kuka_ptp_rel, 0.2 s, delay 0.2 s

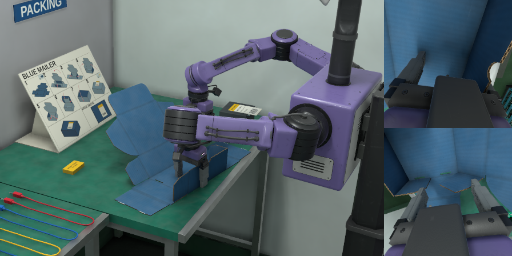R joints 104 26 70 90 -49 -92 6, 515 -75 98, -2 1 -100, 99 -14 -2, 92. L joints 98 35 65 107 -67 -71 -9, 451 77 15, 0 -14 -99, -99 14 -2, 89. Torso joints 706. Base. Camera -329 1572 929, 43 -81 -40, -88 -48 4

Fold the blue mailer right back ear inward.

R: PTP_REL {A1 0.26, A2 1.10, A3 -0.60, A4 4.15, A5 -2.72, A6 2.16, A7 2.26}
R: GRIP(82.3)
L: GRIP(90.0)
